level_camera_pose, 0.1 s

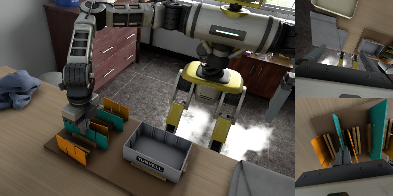R -161 505 463, 0 100 0, 44 0 90, 2. L 302 231 251, 0 100 0, -92 0 39, 110. Base. Camera 1311, 5 61 79, 100 -9 0
R460626366500600500544500590002 L575558313500600500408500539110 B500500500

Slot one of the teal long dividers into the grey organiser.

R460626366500600500544500590000
